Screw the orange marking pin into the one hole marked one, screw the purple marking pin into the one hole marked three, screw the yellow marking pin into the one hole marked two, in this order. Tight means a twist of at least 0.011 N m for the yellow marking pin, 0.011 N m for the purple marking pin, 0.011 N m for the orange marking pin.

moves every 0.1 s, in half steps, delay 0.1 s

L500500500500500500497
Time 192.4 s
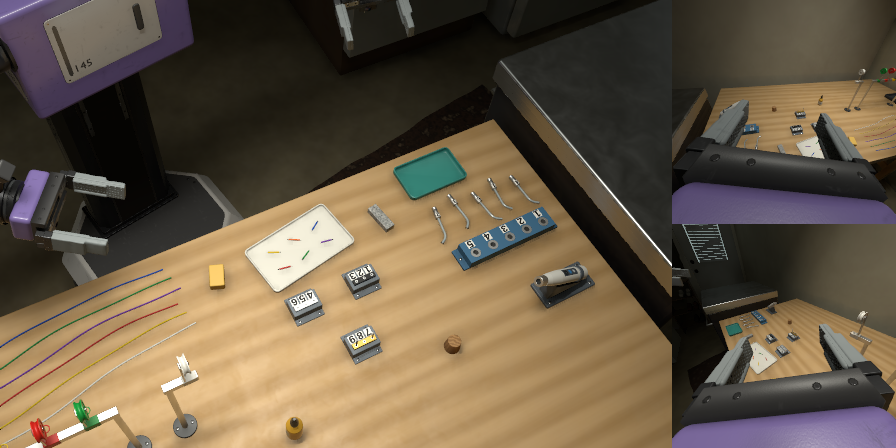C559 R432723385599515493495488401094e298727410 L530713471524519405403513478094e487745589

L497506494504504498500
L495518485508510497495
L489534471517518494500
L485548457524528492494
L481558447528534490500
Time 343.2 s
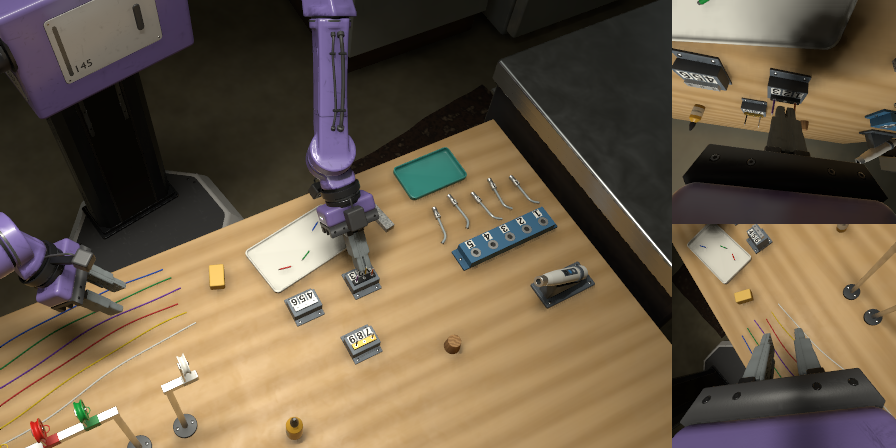C559 R426765372557582503505500400030e321691396 L528785400531574441588500547002e502687494

L499508501
L500506500
L500504500
L500504500
hold
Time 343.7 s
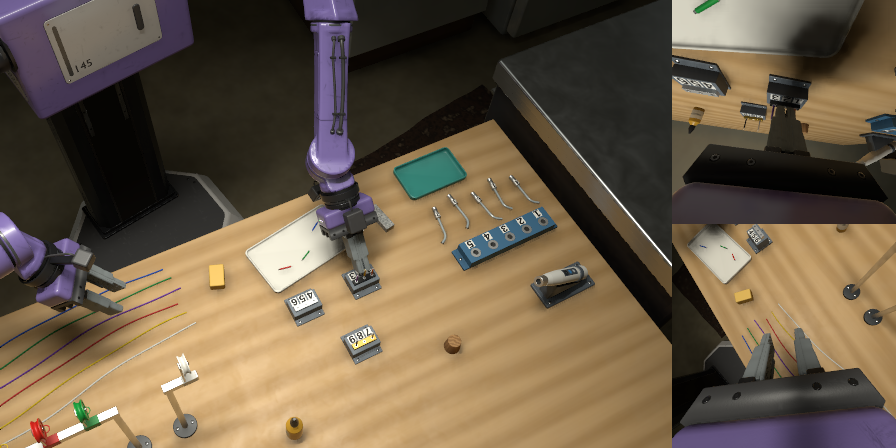C559 R426765372557582503505500400030e321691396 L528787400531574441588500547002e503689493

L500504500
L500504500
L500506500
hold
L500506500
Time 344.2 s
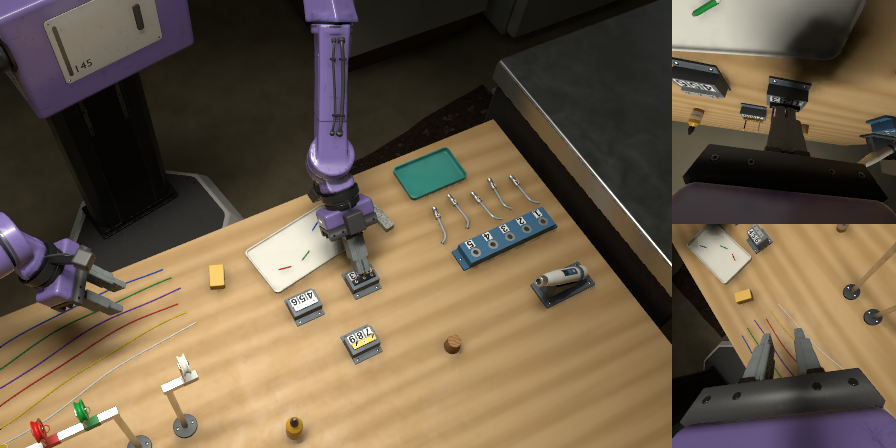C559 R426765372557582503505500400030e321691396 L528788400531574441588500547002e503689493

L500506500
L500506500
L500506500
hold
hold
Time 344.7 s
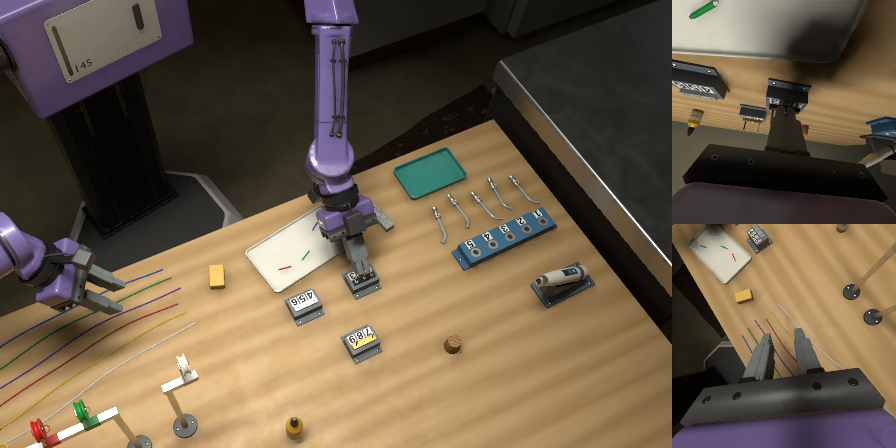C559 R426765372557582503505500400030e321691396 L528788400532574440588500547002e504690493

hold
L500500500
L500494500
hold
hold
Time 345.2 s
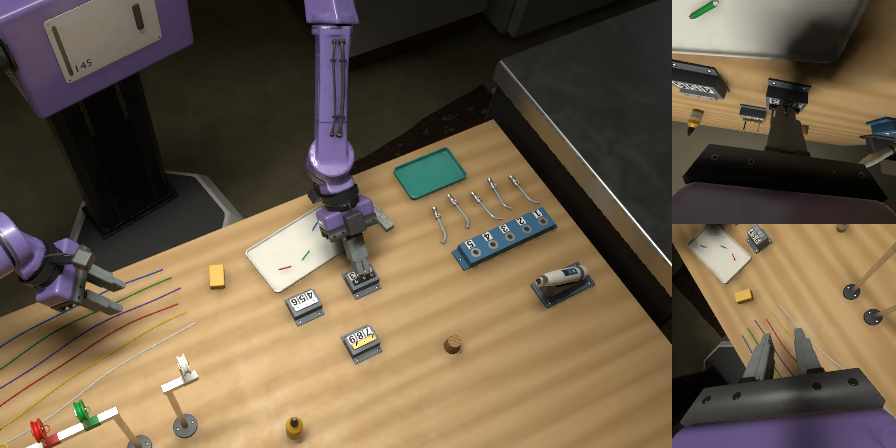C559 R426765372557582503505500400030e321691396 L528788400531574441588500547002e503690493

hold
hold
L500494500499500499510
L499496501500500500506
hold
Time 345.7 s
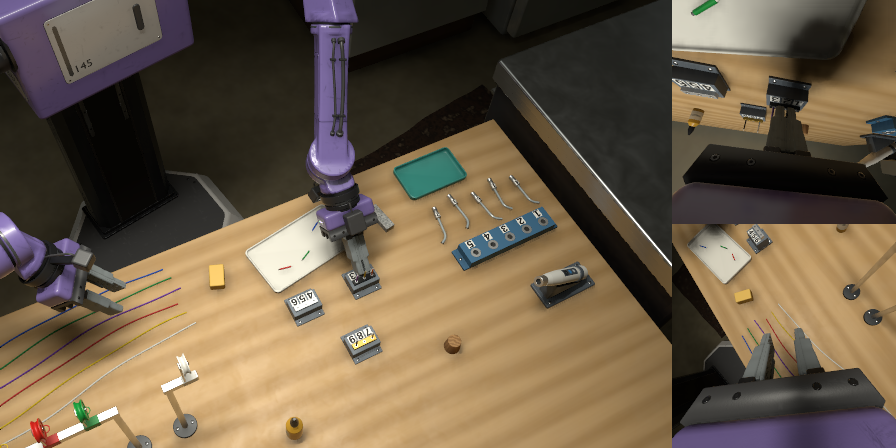C559 R426765372557582503505500400030e321691396 L528788400531574441588500547010e503689493

hold
L500490500
L500472500501498501500
L503460500505494507500e471462493
L504456493506488514500e468464490
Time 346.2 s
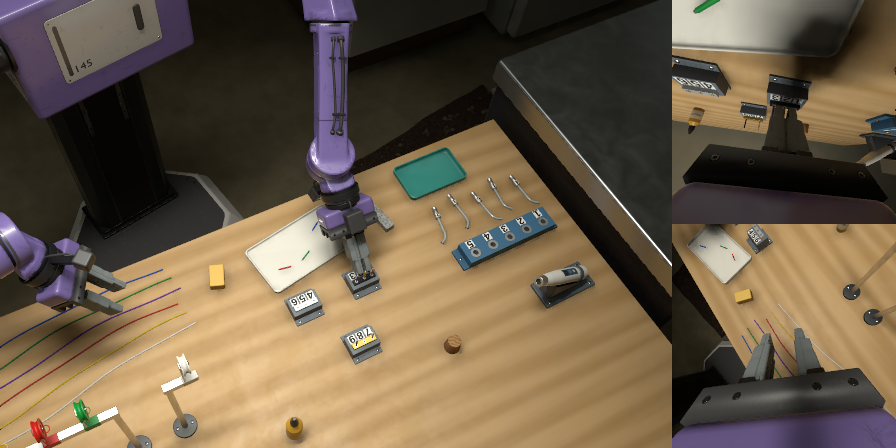C559 R426765372557582503505500400030e321691396 L528786400531575441588500547005e502688493

L507460490508484518500e481480494
L505470486506484517500
L502482489504476522500
L501492493499450540500
L501498499493422558500
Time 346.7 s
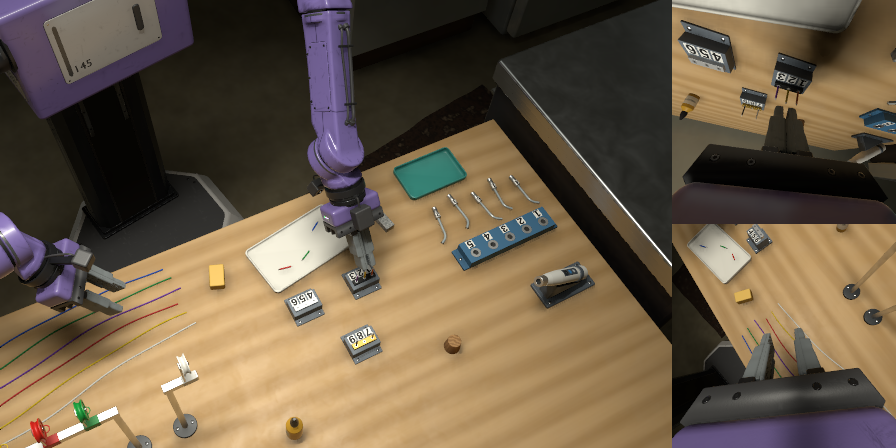C559 R426765372557582503505500400030e321691396 L529779398529580447583507556005e499684492

L500502500490400570500e510522495
L499504501489388571500
L497504500490382570500
L497502500493378567500
L499502501494376563500
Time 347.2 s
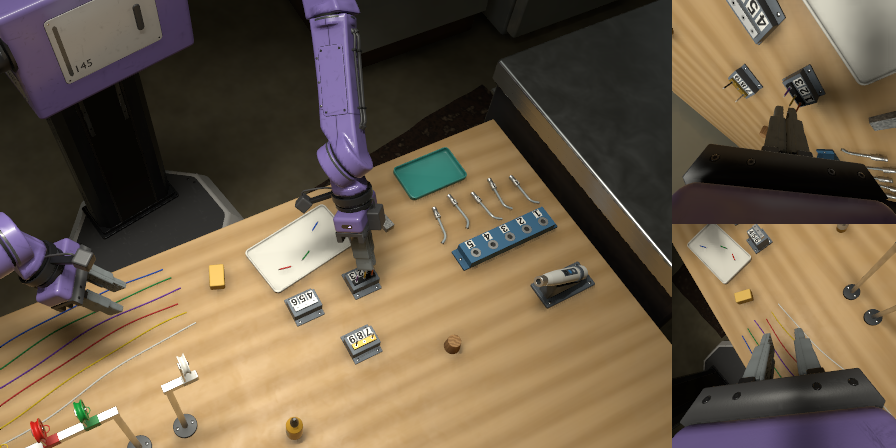C559 R426765372557582503505500400030e321691396 L529779398523588459524536590005e501688491

L499502501497376560500
L499502501499374554500e479518467
L499502501501372550500
L497502500502370545500
L497500500505368542500
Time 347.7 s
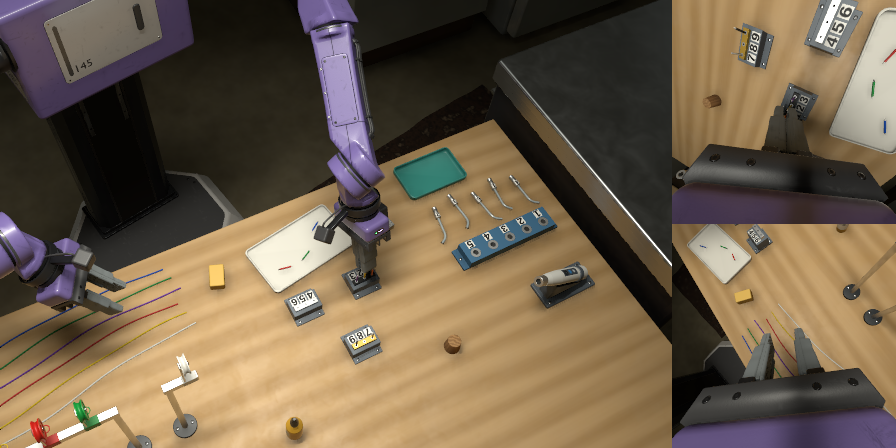C559 R426765372557582503505500400030e321691396 L529780398515595473435530570005e498692486

L499502501507366536500
L500500500510366534500e467542459
L499502501511366529500
L497500500511378524500
L496498499508414515500
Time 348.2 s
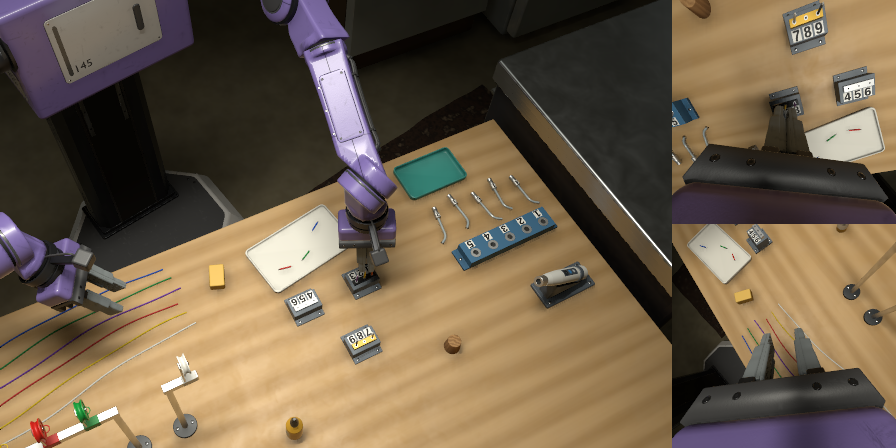C559 R426765372557582503505500400030e321691396 L529780399506599489402504480005e492701477

hold
hold
L500500500501494501500
hold
hold
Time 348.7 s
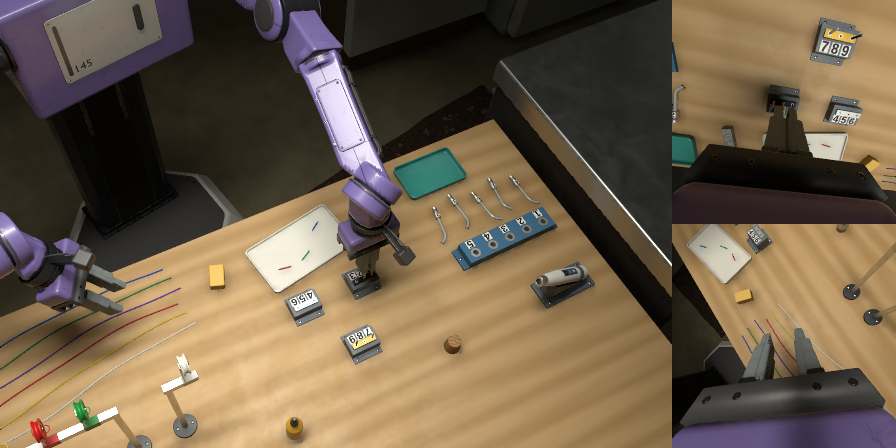C559 R426765372557582503505500400030e321691396 L528780399503600494412500453005e490704475

hold
hold
L500508503
L502518504
L503530503
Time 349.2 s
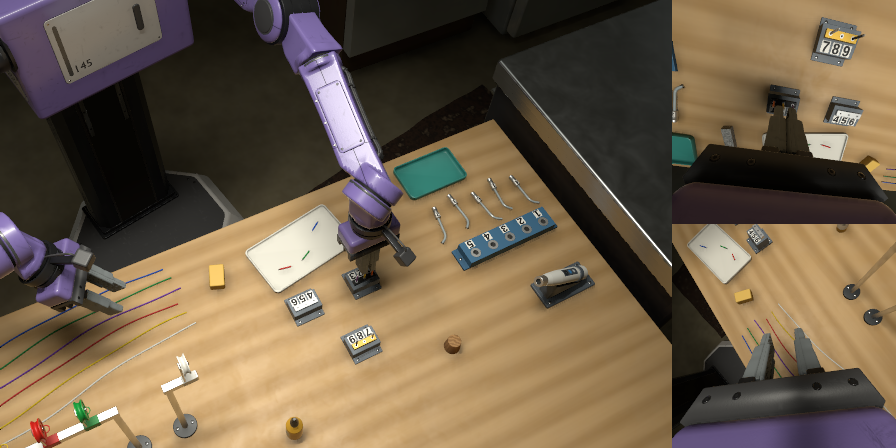C559 R426765372557582503505500400030e321691396 L528781399503600494412500453005e490705475

L504536498
L503536497
L501530496
L501518499
hold
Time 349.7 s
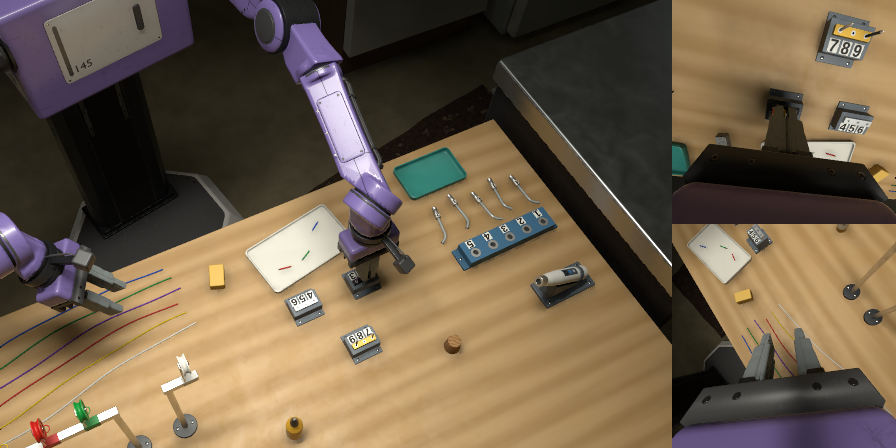C559 R426765372557582503505500400030e321691396 L529787398503600494412500453005e491709474

hold
L500502500500500500495
hold
hold
hold
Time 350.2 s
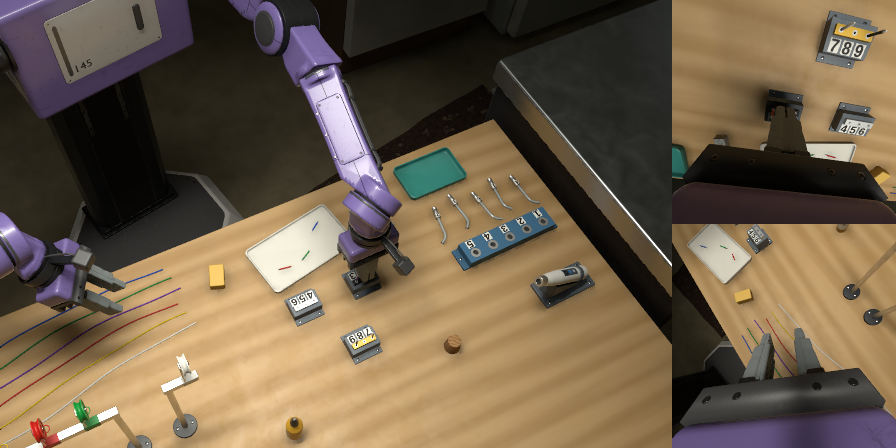C559 R426765372557582503505500400030e321691396 L529788398503600494412500453002e491711474

L501500501500506500500
L500500500500528500500
L500500500500556500500
L500500500500576500500
L500500500500582500500
L500500500500562500500
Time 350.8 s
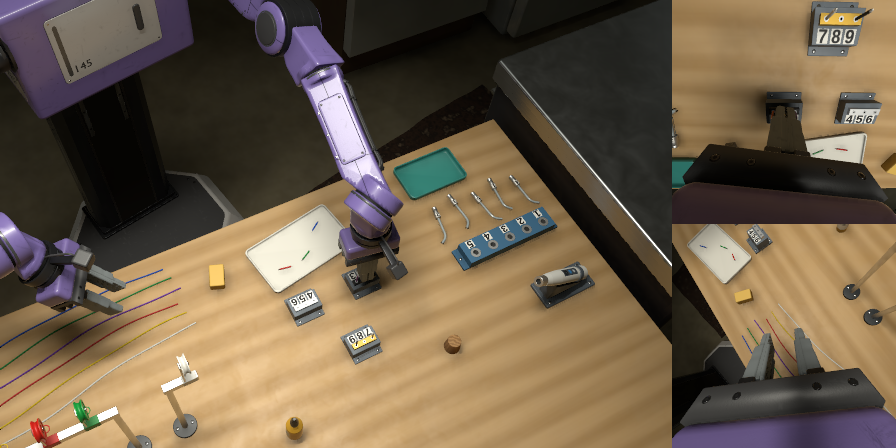C559 R426765372557582503505500400030e321691396 L529788398502600493403500474002e491711474

hold
hold
hold
L501500501500502500500
hold
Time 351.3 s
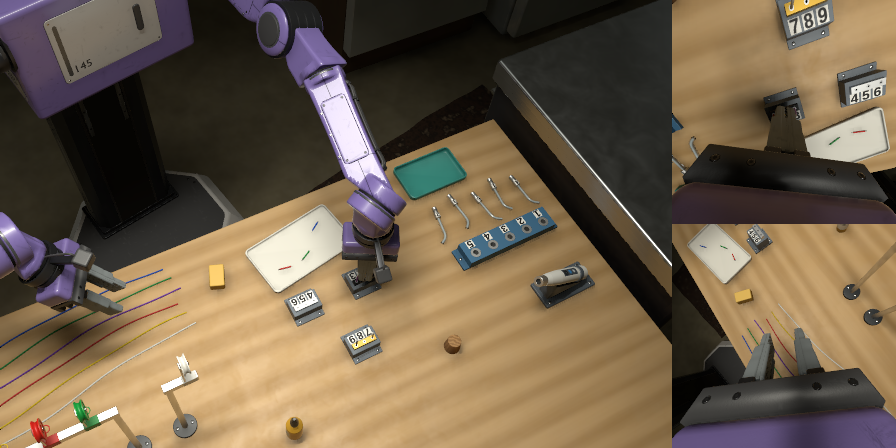C559 R426765372557582503505500400030e321691396 L529788398500600493400500501002e492713474

hold
hold
hold
hold
L500500500500458500510
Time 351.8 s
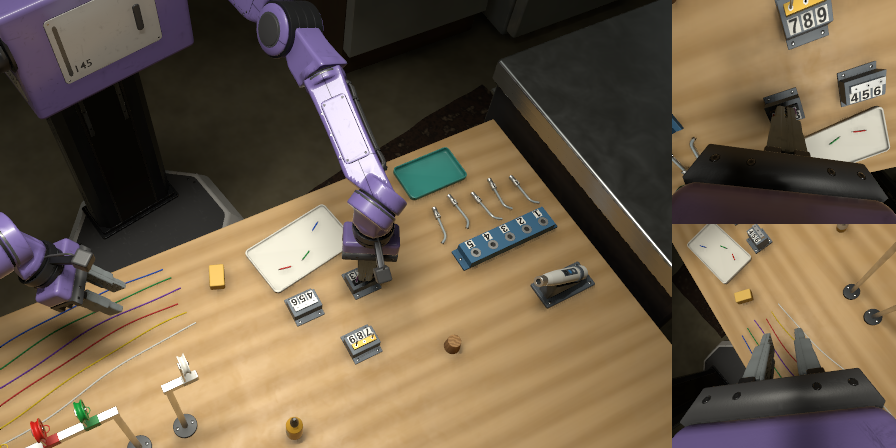C559 R426765372557582503505500400030e321691396 L529788398500600493400500502002e492713474

L500500500500416500505e490484496
L500500500500382500500
L501500501500370500500
L503500500500366497500
L501500501500378497500
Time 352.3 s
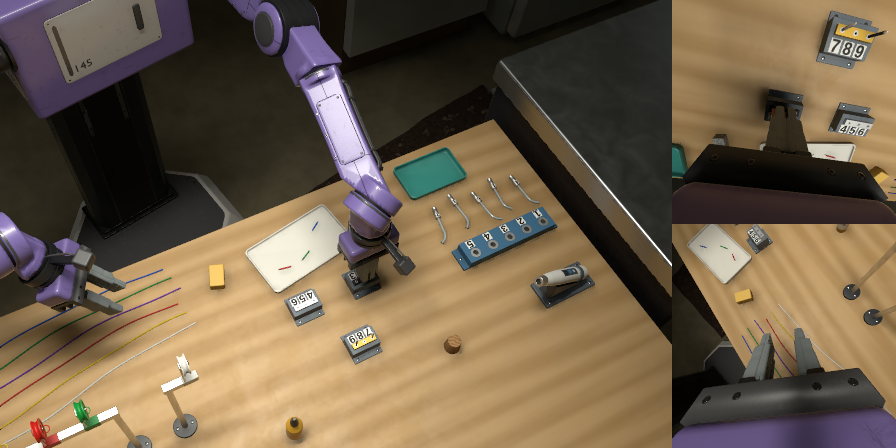C559 R426765372557582503505500400030e321691396 L529788398503600494417499444003e490711474

L500500500500450500500
L500500500500534500495
L500500500500602500500
L501500501500634500500
L501500501500648500500
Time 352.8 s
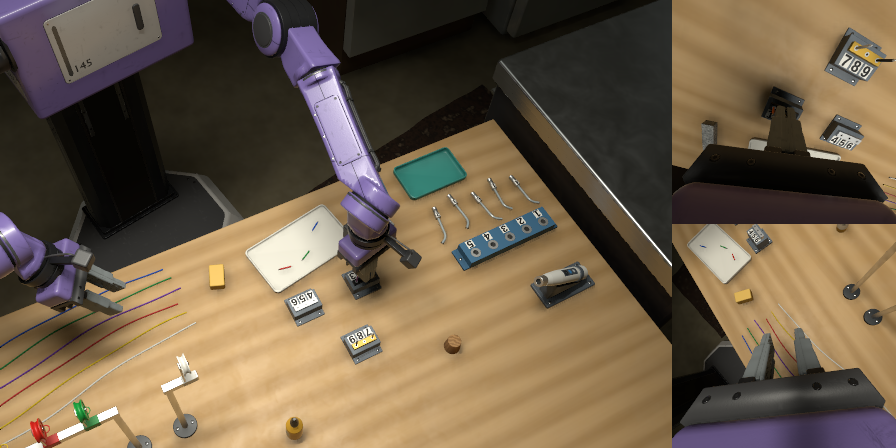C559 R426765372557582503505500400030e321691396 L529788398504600494420500440002e490711473

L501500501500636500500
L501500501500560500500
L501500501500470500510
L501500501500400500506
L501500501500366500500
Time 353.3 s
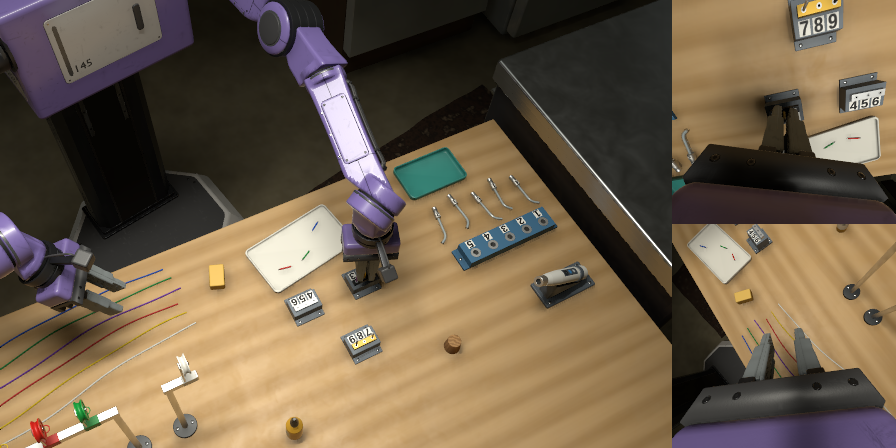C559 R426765372557582503505500400030e321691396 L529788398501600493401500483009e492712475

L500500500500354500500
L500498500499364499500
L500498500499440499500e488494489
L500498500500528500495
L499500501501600499500
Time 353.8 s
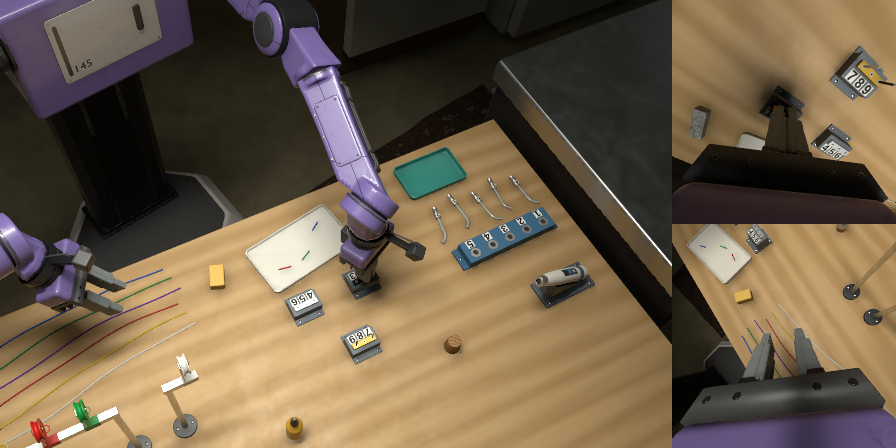C559 R426765372557582503505500400030e321691396 L529788398505600495440500420002e490711473

L499500501501634499500
L500500503500648500500
L500500503500636500500
L500500503500560500500
L501500501500470500510
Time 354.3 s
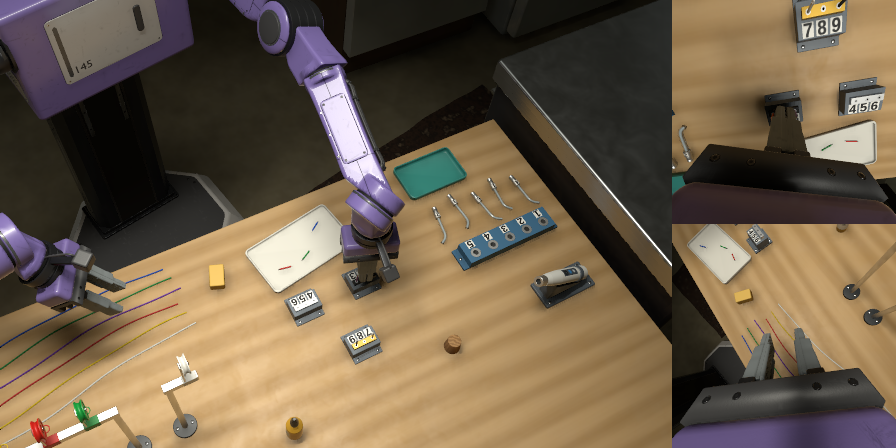C559 R426765372557582503505500400030e320691396 L529788398500600493400500496002e492712475

L501500501500400500505
L501500501500366500500
L501500501500354500500e480494487
L501498501500364500500
L500498500500440500500
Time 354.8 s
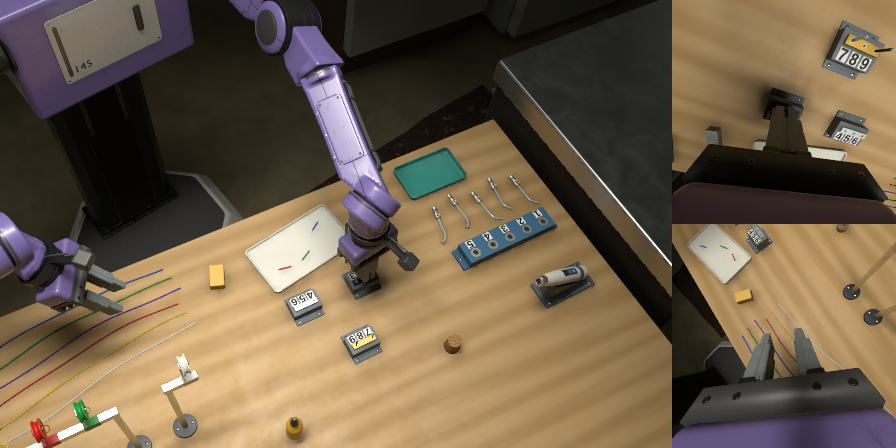C559 R426765372557582503505500400030e320691396 L529788398504600495426500432003e491711474

L500500500500528500495
L501500501500600500500
L501500501500634500500
L501500501500648500500
L501500501500636500500
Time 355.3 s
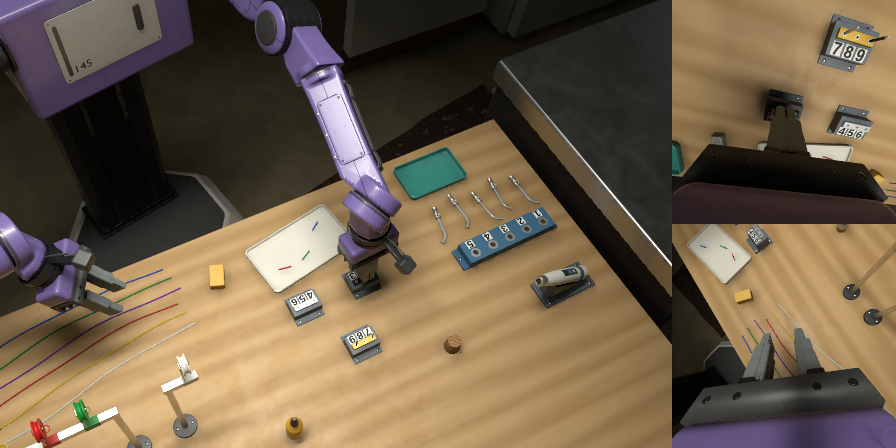C559 R426765372557582503505500400030e321691396 L529788398502600493406500467002e492711474

L501500501500560500500
L501500501499470499510
L501500501499400499505e494482495
L501500501501366499500
L501500501500352500500
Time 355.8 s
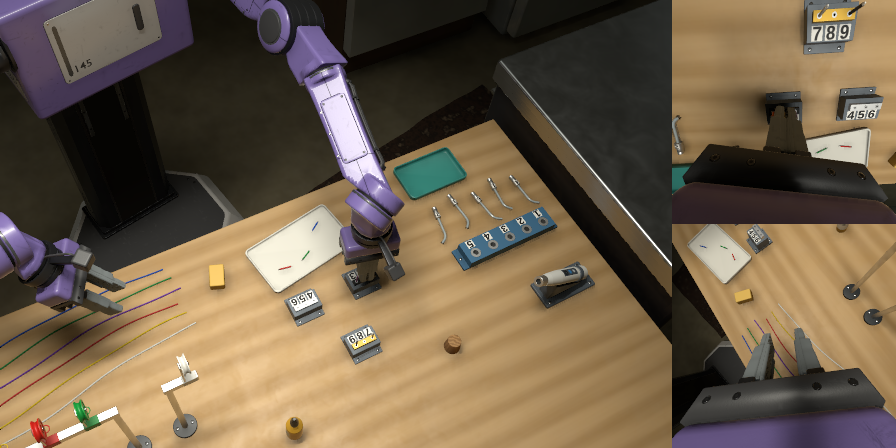C559 R426765372557582503505500400030e321691396 L529788398502600493406500467003e492712475

L501498501500364500500
L500498500500440500500
L500500500500530500495
L500500500501600499500
L500500503500634500500
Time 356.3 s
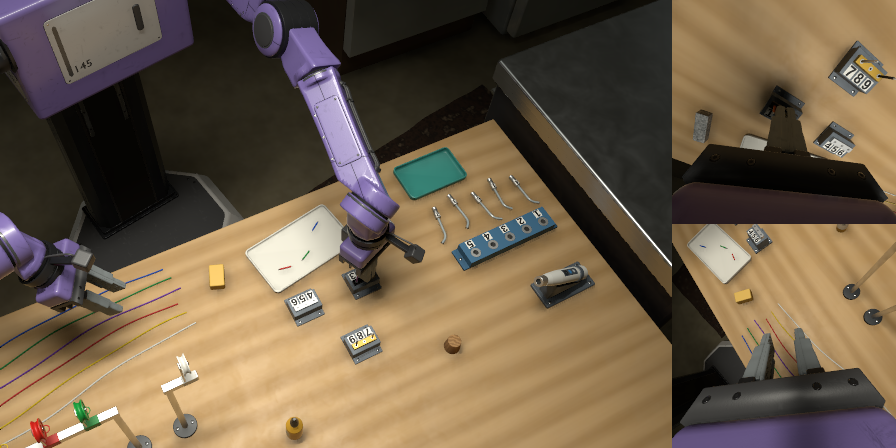C559 R426765372557582503505500400030e321691396 L529788398505600495431500428002e490711473

L500500503500646500500
L500500503500636500500
L501500501500560500500e499504501
L501500501500472500510
L501500501500400500506
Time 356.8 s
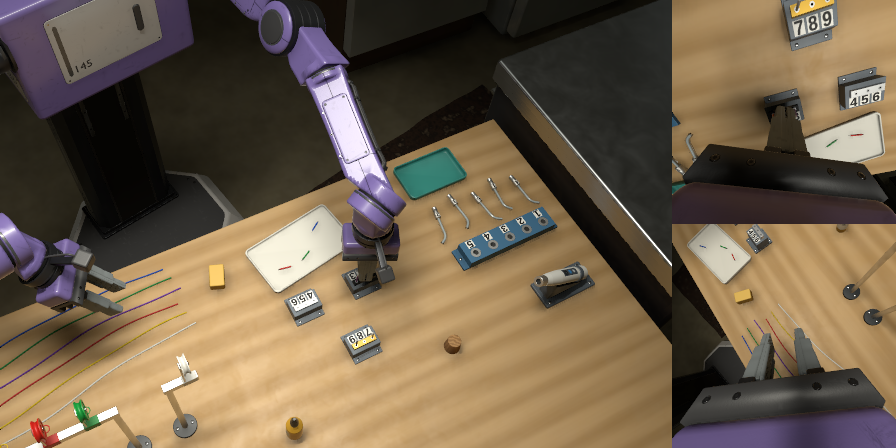C559 R426765372557582503505500400030e320691396 L529788398500600493400500495001e493712475

L501500501500364500500
L501500501500352500500
L501500501501364499500
L501500501501440499500
L500500503500530500495
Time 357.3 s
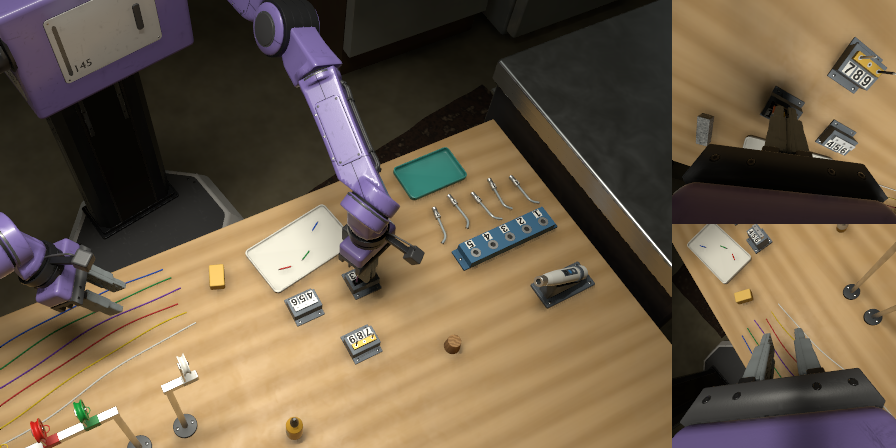C559 R426765372557582503505500400030e321691396 L529788398505600496439500421005e490711474

L499500501500600500500e506490505
L500500503500634500500
L500500503500648500500
L500500503500638500500
L500500503501562499500
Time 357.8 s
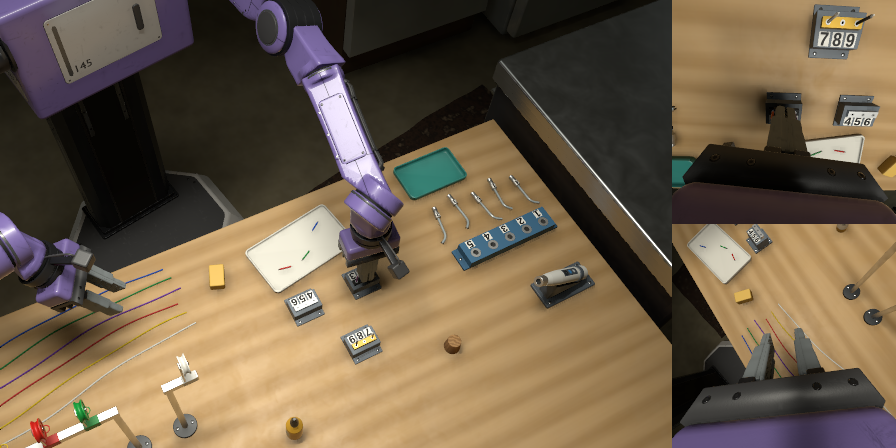C559 R426765372557582503505500400030e321691396 L529788398501600493403500476002e491711474

L500500503500472500510
L500500503500402500505
L500500503500368500500
L501500501500354500500
L501500501500364500500
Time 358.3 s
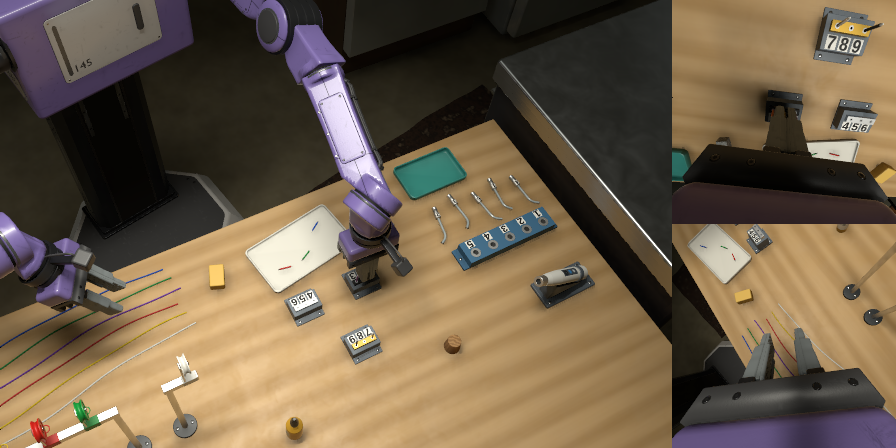C559 R426765372557582503505500400030e321691396 L529788398504600494420500440004e491711474

L500500500500440500500
L501500501500530500495
L500500500500600500500e506498503
L501500501500634500500
L501500501501646499500
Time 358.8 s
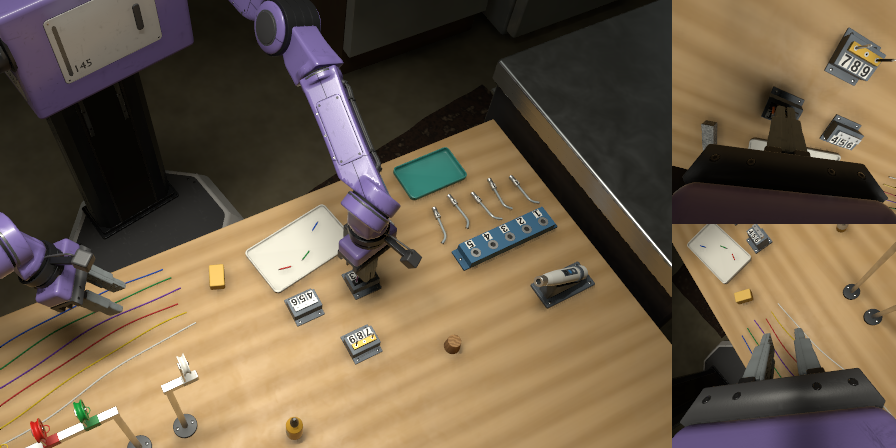C559 R426765372557582503505500400030e321691396 L529788398503600494414500448001e491711474

L501500501501636499500
L501500501500566500500
L501500501500480500510
L501500501499412499506
L501500501500380500500
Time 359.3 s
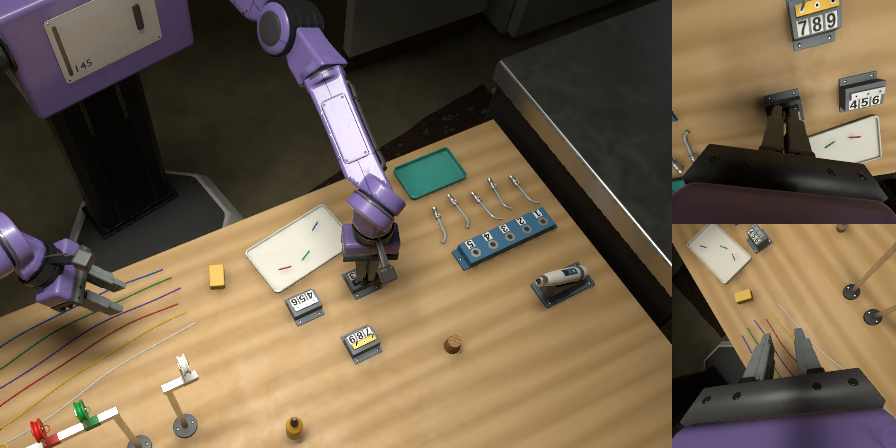C559 R426765372557582503505500400030e321691396 L529788398501600493401500486010e492712475

L501500501500368500500
L500500500500370500500
L500500500500404500500
L500500500500444500500
hold
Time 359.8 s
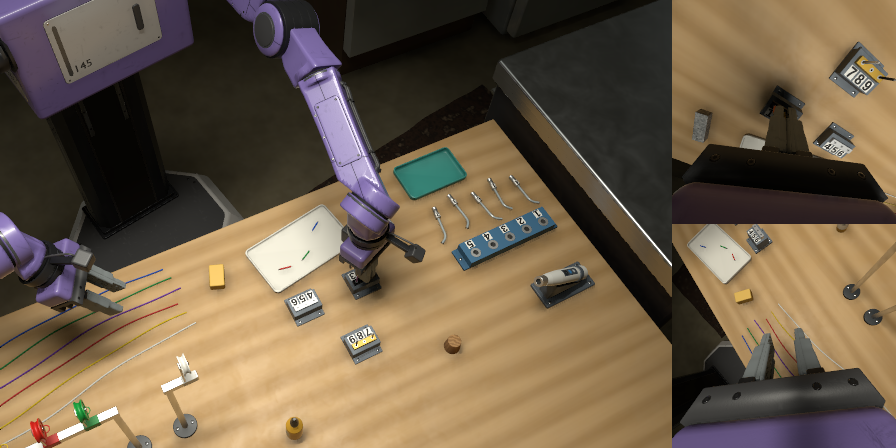C559 R426765372557582503505500400030e321691396 L529788398505600496441500420005e490712474

hold
hold
hold
L499500501501542499495
L499500501501584499500e505490507
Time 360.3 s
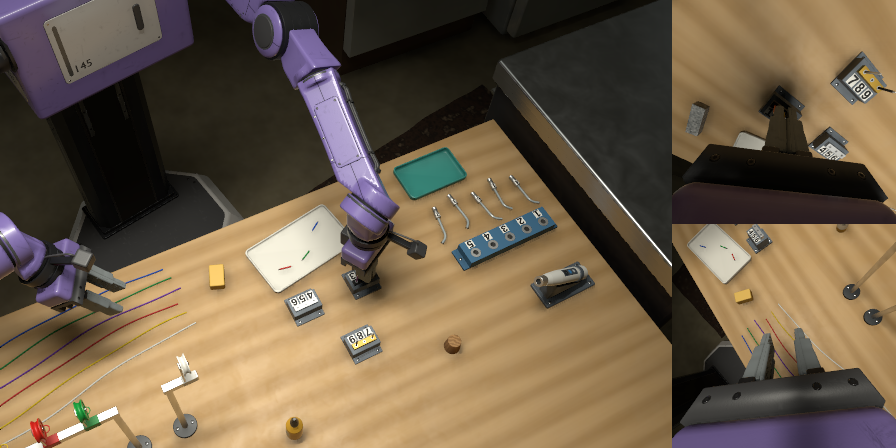C559 R426765372557582503505500400030e321691396 L529788398506600496445500416003e490712473

L499500501500618500500
L500500503500630500500
L500500503500636500500
L500500503500624500500
L500500503500552500500
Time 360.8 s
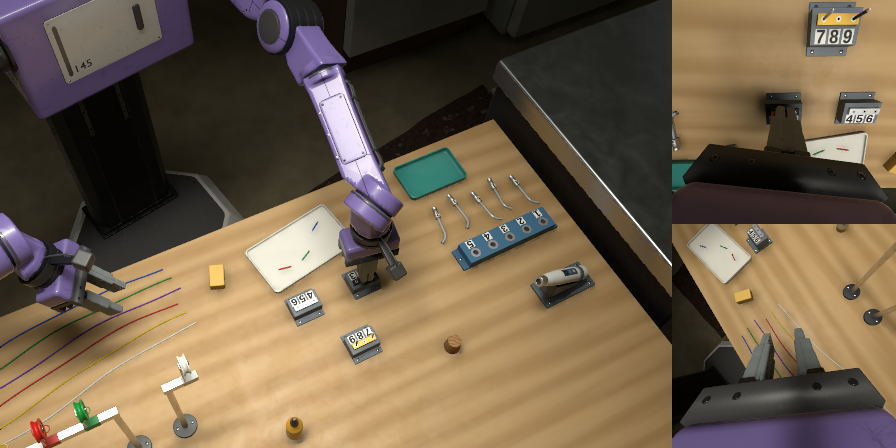C559 R426765372557582503505500400030e321691396 L529788398502600493402500480002e492711475

L500500503500466500510
L500500503500398500505e491486492
L500500503500364500500
L501498501500352500500
L501498501500364500500
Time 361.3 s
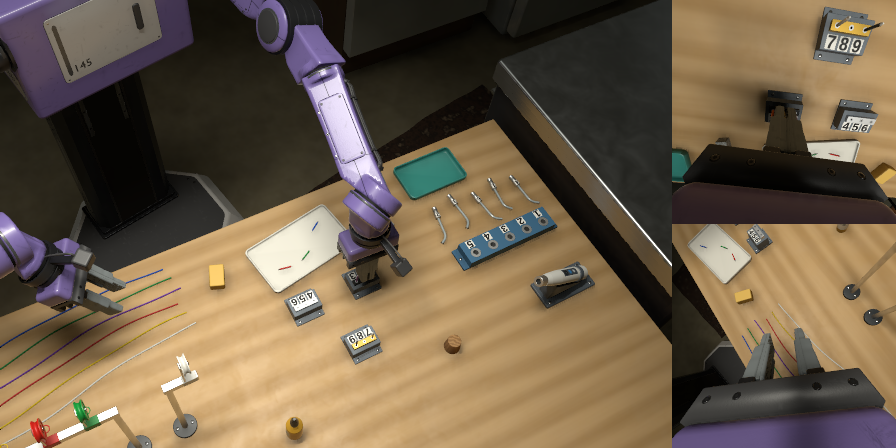C559 R426765372557582503505500400030e321690396 L529788398504600494420500440003e491710474

L501498501500440500500
L501500501500530500495
L501500501500600500500
L501500501500634500500
L501500501501646499500
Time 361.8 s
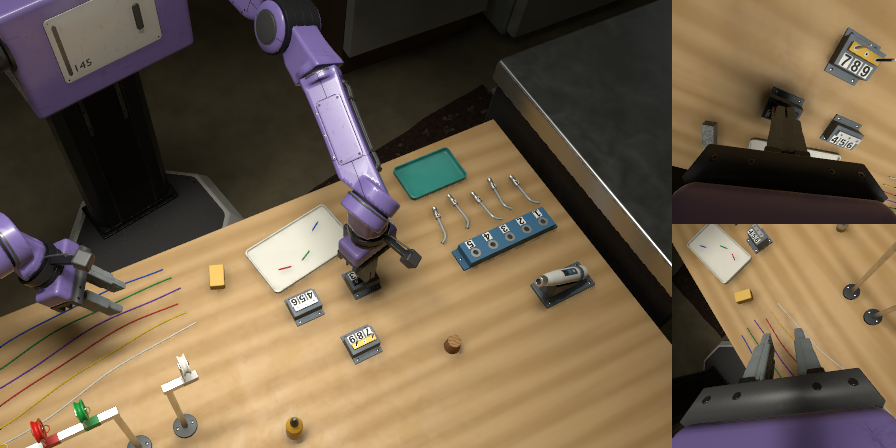C559 R426765372557582503505500400030e321690396 L529788398503600494414500449002e492711475

L501500501501636499500
L501500501500560500500e499506499
L501500501500470500510
L501500501500400500505
L501500501500366500500
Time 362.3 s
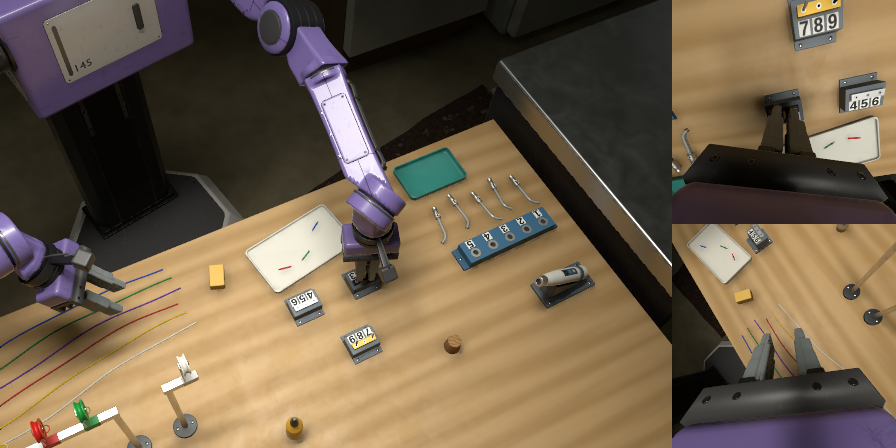C559 R426765372557582503505500400030e321691396 L529788398501600493403500475003e492712475

R500500500 L500500500500354500500
L500500500501364499500
L500500500501440499500
L501500501500528500495
L500500500500600500500
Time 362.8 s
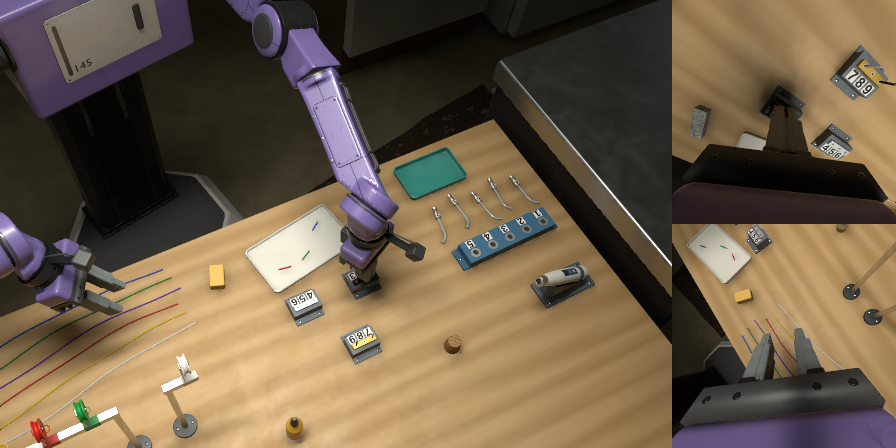C559 R426765372557582503505500400030e321691396 L529788398505600496440500420002e490712473

L501500501500634500500
L501500501500648500500e509506508
L501500501499636499500
L501500501499560499500
L501500501500470500510
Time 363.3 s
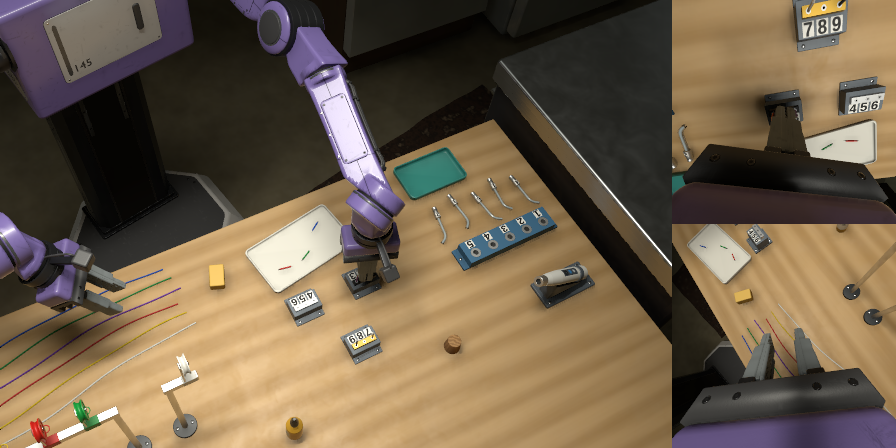C559 R426765372557582503505500400030e321690396 L529788398500600493400500493001e492712475

L501500501500400500506
L501500501500366500500
L501500501500352500500
L500498500500364500500
L500498500500440500500e485500489
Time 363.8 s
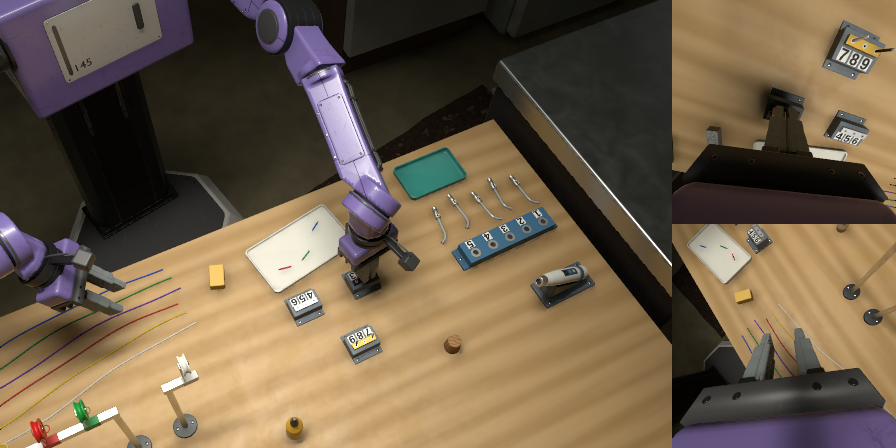C559 R426765372557582503505500400030e321690396 L529788398504600495426500432005e491711474

L500500500500530500495
L500500503501600499500
L500498503501634499500
L500498503500648500500
L500498503500636500500
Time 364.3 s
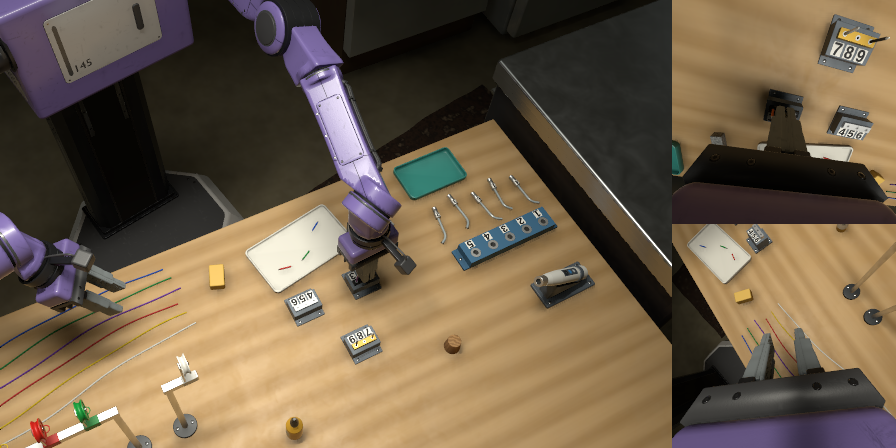C559 R426765372557582503505500400030e321691396 L529788398502600494406500466002e491711474

L500498503500562500500
L501498501500472500510
L501498501500402500505
L501500501500366500500
L501500501500352500500
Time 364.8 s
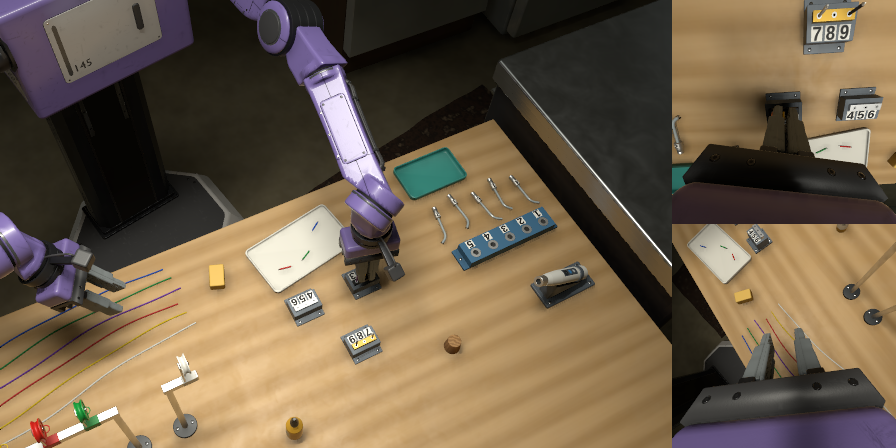C559 R426765372557582503505500400030e321691396 L529788398502600493406500467003e492712475

L501500501500364500500e481502488
L500500500500440500500
L500500500500530500495
L500498500500600500500
L501500501500634500500
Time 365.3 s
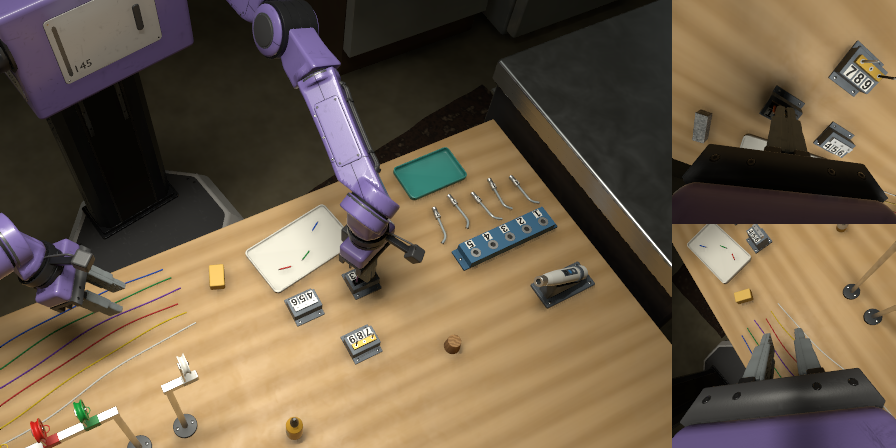C559 R426765372557582503505500400030e320691396 L529788398505600495431500427002e490711473

L501500501500646500500
L501500501499636499500
L501498501499560499500
L501498501499470499510e497486497
L501498501501400499505
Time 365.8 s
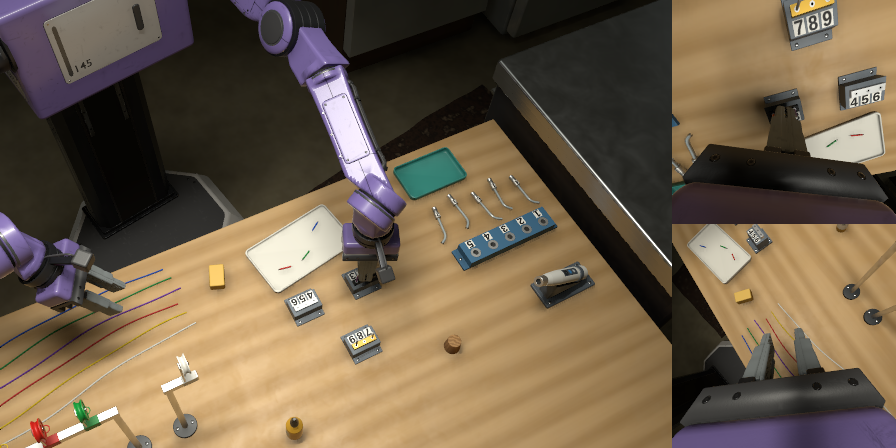C559 R426765372557582503505500400030e320691396 L529788398500600493400500495002e493713475

L501500501501366499500
L500500503500352500500
L500500500500364500500
L501500501500440500500
L500500500500530500495
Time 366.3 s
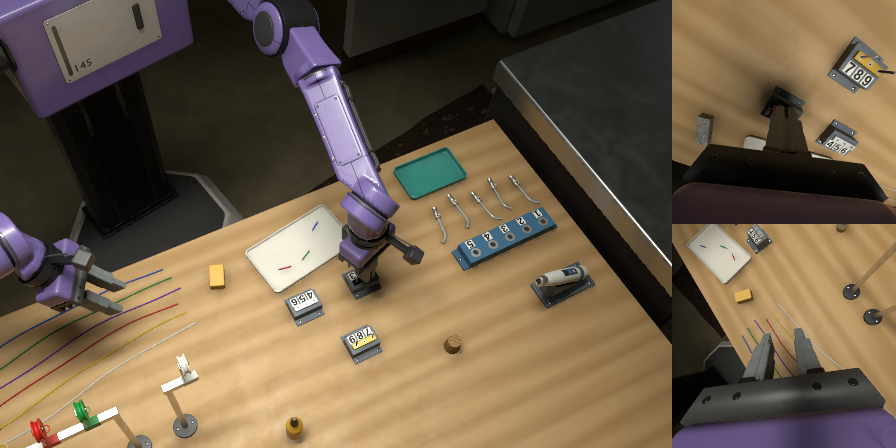C559 R426765372557582503505500400030e321691396 L529788398505600496439500421003e490711474

L500500500500600500500
L501500501500634500500
L501500501500646500500
L501500501500636500500
L501500501500560500500e499502501
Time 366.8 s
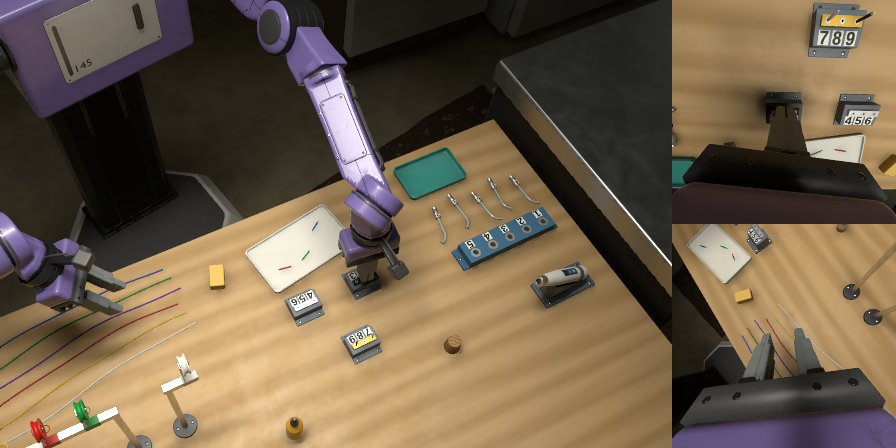C559 R426765372557582503505500400030e321691396 L529788398501600493403500477001e492712475

L501500501499472499510
L501500501500400497506
L501500501501366499500
L501500501500352500500
L500498500500364500500
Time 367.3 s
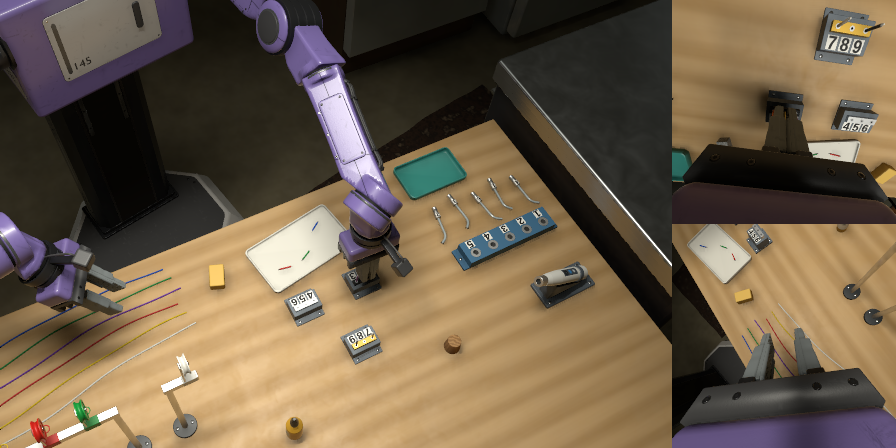C559 R426765372557582503505500400030e321690396 L529788398504600494414500449005e491711474

L500498500500436500500
L500500500500520500495
L499500501500588500500
L500500503500620500500
L500500503500632500500
